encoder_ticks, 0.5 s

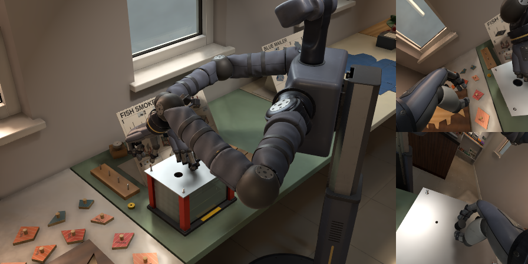R joints 82 -7 -91 68 120 -76 -66, 385 177 184, -10 -6 -99, -73 68 3, 29, tips 15 25 124, 24 68 125, 7 69 125, -10 41 64, -22 39 58. L joints 58 93 -42 123 86 -69 23, 441 380 331, -1 0 -100, -99 17 1, 22, tips 15 -28 124, 24 -66 125, 7 -66 125, -10 -40 66, -22 -39 60. Torso joints 758. Base. Camera -74 1307 1062, 30 -79 -53, -94 -35 -1
2975,1967,1018,2816,3415,1187,1295,29,15,25,124,24,68,125,7,69,125,-10,41,64,-22,39,58,2713,3102,1573,3447,3031,1258,2312,22,15,-28,124,24,-66,125,7,-66,125,-10,-40,66,-22,-39,60,758,0,0,2048

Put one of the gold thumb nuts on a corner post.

2983,1969,1025,2822,3417,1182,1303,29,15,25,124,24,68,125,7,69,125,-10,40,66,-22,39,60,2714,3102,1573,3447,3031,1258,2312,22,15,-28,124,24,-65,125,7,-66,125,-10,-40,66,-21,-39,60,758,0,0,2048
